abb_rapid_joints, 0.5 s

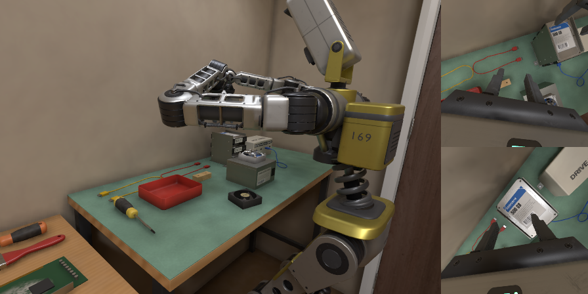R joints 102 13 -89 62 -94 96 81, 575 -87 1033, 18 -11 -98, -53 -85 -1, 69. L joints 86 38 -64 109 -105 91 40, 488 100 1060, 44 -23 -87, -46 -89 0, 44. Torso joints 381. Base. Camera -234 774 1184, 67 -70 -23, -71 -70 5
T_ROB_R: MoveAbsJ [101.6,12.8,-89.3,62.0,-93.7,95.9,80.6], vmax, fine, tool0;
T_ROB_R: g_MoveTo 68.8;
T_ROB_L: MoveAbsJ [86.5,38.4,-64.5,109.4,-104.7,90.6,39.6], vmax, fine, tool0;
T_ROB_L: g_MoveTo 43.8;
Set_torso [380.6];
Set_base [0.0,0.0,0.0];

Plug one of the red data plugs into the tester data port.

T_ROB_R: MoveAbsJ [97.8,-2.4,-90.7,51.4,-93.3,97.5,109.8], vmax, fine, tool0;
T_ROB_L: MoveAbsJ [79.2,41.2,-61.7,88.4,-94.2,79.2,-8.8], vmax, fine, tool0;
